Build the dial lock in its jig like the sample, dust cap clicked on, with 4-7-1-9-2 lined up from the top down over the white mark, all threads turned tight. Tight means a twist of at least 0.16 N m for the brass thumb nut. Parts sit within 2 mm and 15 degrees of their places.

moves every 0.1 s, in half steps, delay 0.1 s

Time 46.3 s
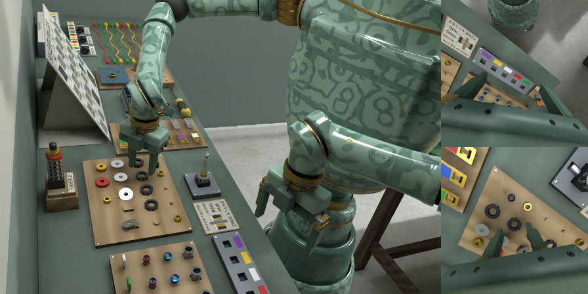C534 R477664451500600500592500461047e484576516 L554638382500600501570501428110e615571345

R502532501
R502522501
R502510501
hold
hold
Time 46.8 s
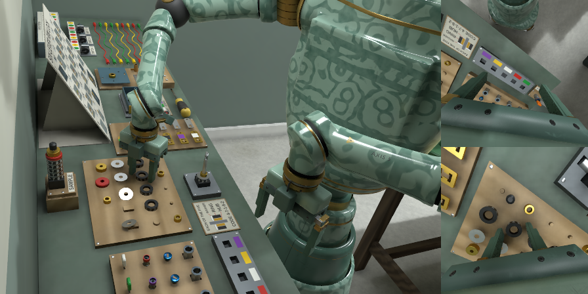C534 R478670451500600500592500461047e484579514 L554638382500600501570501428110e615571345

R499500502500500500460
R499500502500500500460
R500498500500500500461
hold
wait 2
R502482501
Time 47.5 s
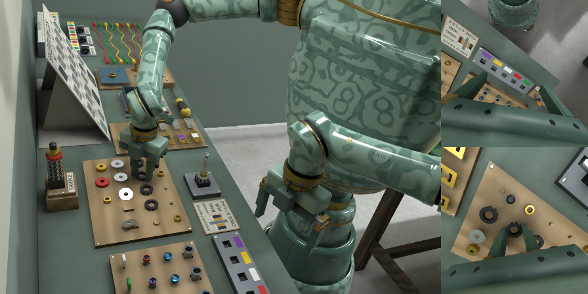C534 R477670451500600500592500461031e484579514 L554638382500600501570501428110e615571345

R506460502500502500500
R519438500500514500500
R534424499500526500500
R555422500500538500500
R571426502500548500500
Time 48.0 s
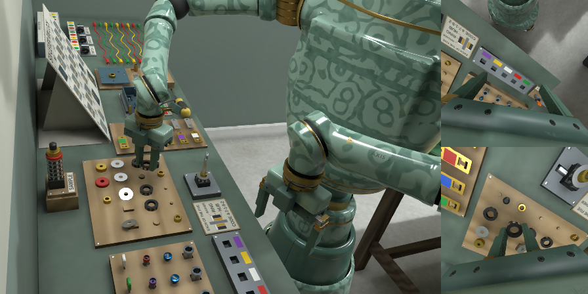C534 R481658451499600499588500452031e484573518 L554638382500600501570501428110e615571345

R585436500501552498500
R593444501501552498500
R597454500501548498500
R597464502501540498500
R584478502501524498500
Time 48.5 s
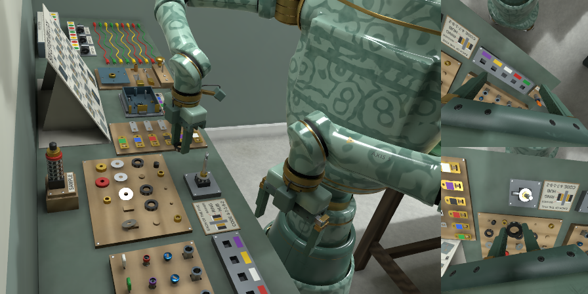C534 R502642452499600499559500419031e483567519 L554638382500600501570501428110e615571345

R566492500500510500500
R540504499
R521508501
R508506501
hold
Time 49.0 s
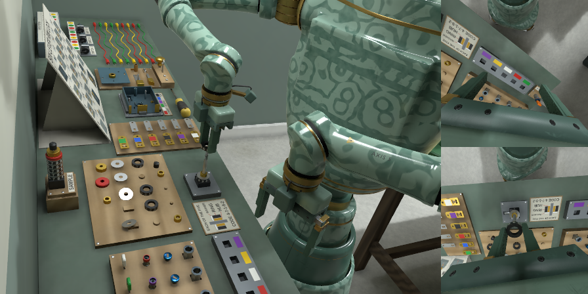C534 R517641452500600500550500413031e482567513 L554638382500600501570501428110e615571345

hold
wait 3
R499500502
hold
R500500500
hold
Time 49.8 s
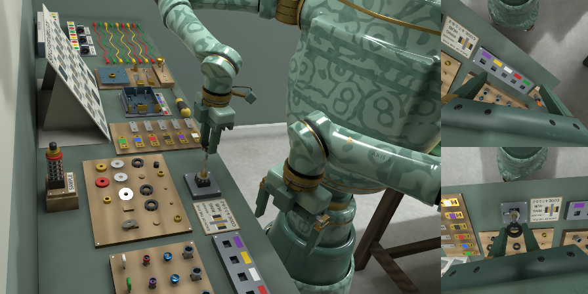C534 R517641452500600500550500413031e482568513 L554638382500600501570501428110e615571345

hold
R502516501
R502536501
R501556503
R499566502500498500500
R500562500
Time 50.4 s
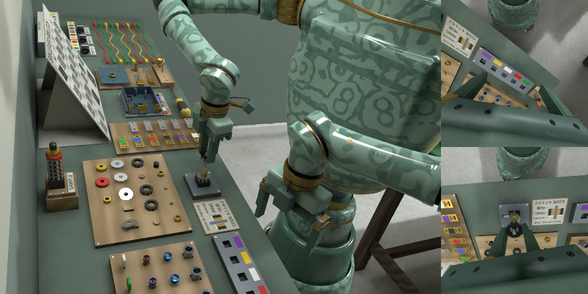C534 R517650452500600500550500413031e482572512 L554638382500600501570501428110e615571345

R500552500e506524489
R502536501
R502522501
R502516501
R499512502
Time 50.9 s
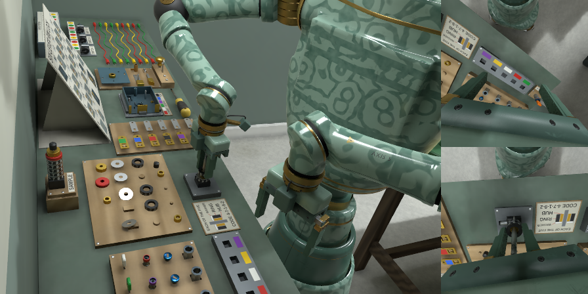C534 R517660452500600500551500414031e484578510 L554638382500600501570501428110e615571345

R499508502
R500502500500500500531
hold
hold
hold
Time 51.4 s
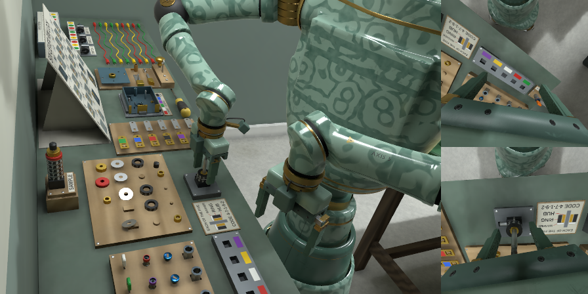C534 R517662452500600500551500414062e484579510 L554638382500600501570501428110e615571345

hold
hold
R483492494
R458486487
R428482483500504500500
R405482481500506500484
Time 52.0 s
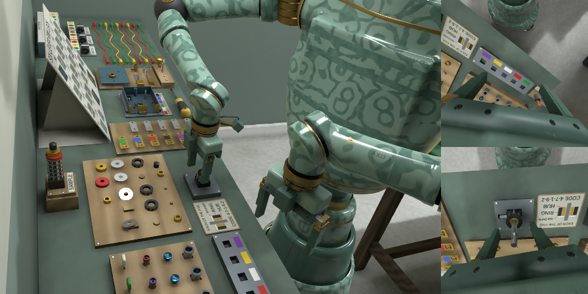C534 R511660450500600500551500414062e483577510 L554638382500600501570501428110e615571345

R390486487500510500500
R385490489500514500500
R386496494500516500500
R387502496500516500500
R394510499499514502500
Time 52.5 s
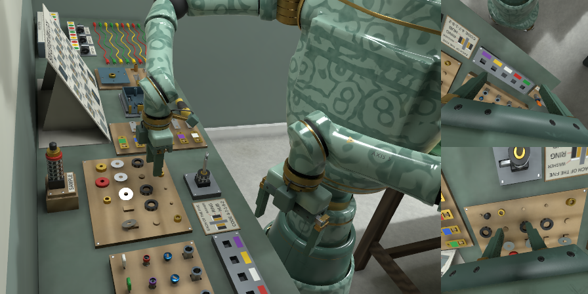C534 R482658447501600500541500409046e483573513 L554638382500600501570501428110e615571345

R411516501
R441520500501504503500
R468518500
R489514500
R498508499
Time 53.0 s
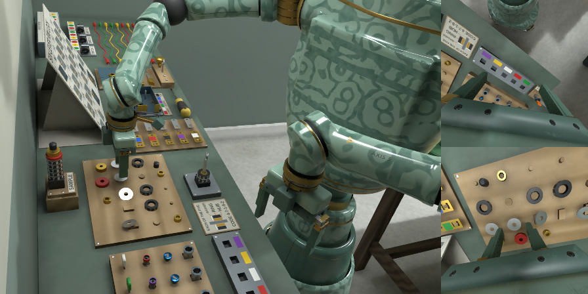C534 R465662447500600500535500406046e483575510 L554638382500600501570501428110e615571345

hold
hold
hold
R501516503
R501530503
R499532502
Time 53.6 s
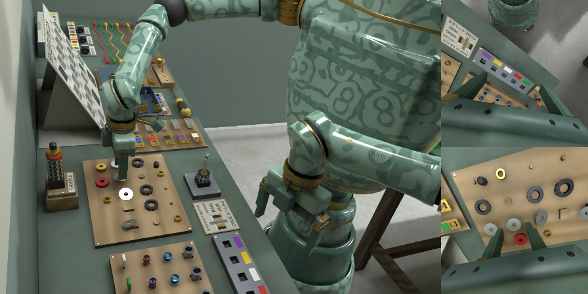C534 R465664447500600500535500406046e483577509 L554638382500600501570501428110e615571345

R500522500
hold
hold
hold
R500500500500500500460
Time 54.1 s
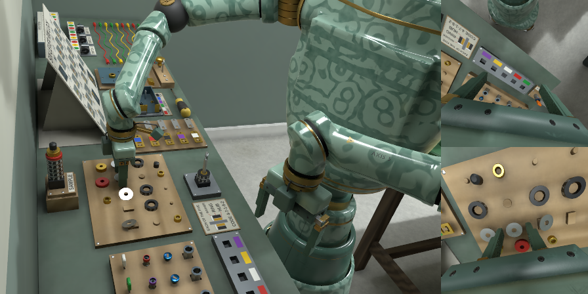C534 R465669447500600500535500406046e484579508 L554638382500600501570501428110e615571345

R500500500500500500460
R502500501500500500465
hold
hold
hold
R502482501
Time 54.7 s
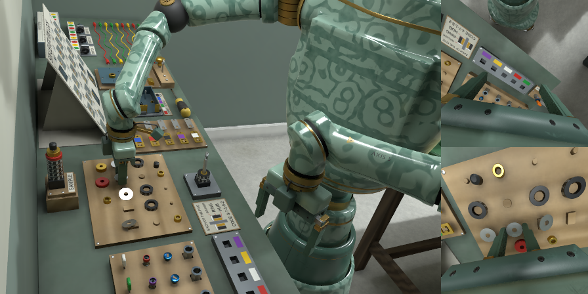C534 R465669447500600500535500406032e484579508 L554638382500600501570501428110e615571345

R506462502
R521442501e493464521
R541434504
R564432505
R580436509
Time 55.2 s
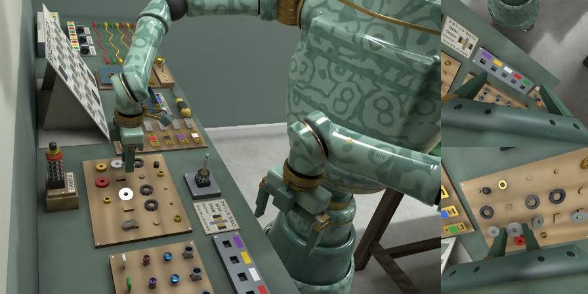C534 R471657447499600500535500406032e483573512 L554638382500600501570501428110e615571345

R590444510
R594452510
R599460509
R600466510
R602474510
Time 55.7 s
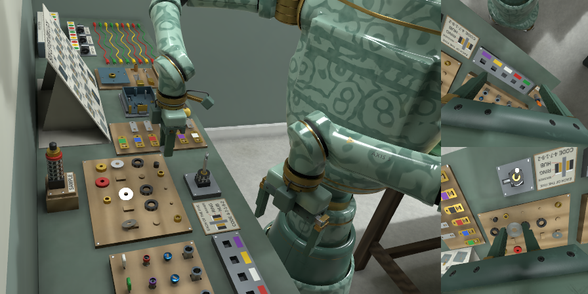C534 R494644450499600500535500406032e483567517 L554638382500600501570501428110e615571345

R600480510
R587490507
R566498506
R541506504
R520508503
